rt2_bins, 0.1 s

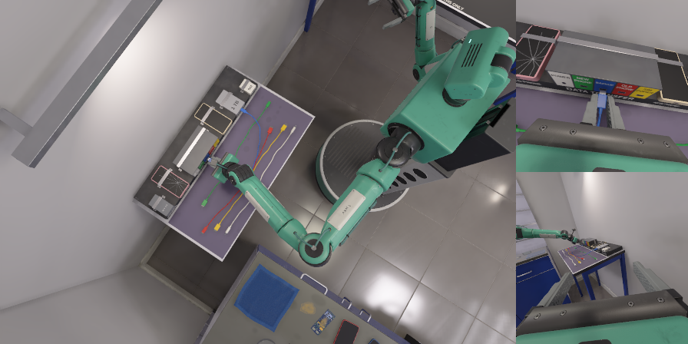R 440 -225 1055, 40 92 -7, 92 -40 -2, 110. L 566 643 910, 72 11 -68, 15 -99 0, 16. Base. Camera 243 712 2238, 11 -12 -99, -75 -66 -1

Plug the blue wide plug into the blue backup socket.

0 128 128 128 128 128 128 0 130 128 128 128 128 128 255 128 128 128
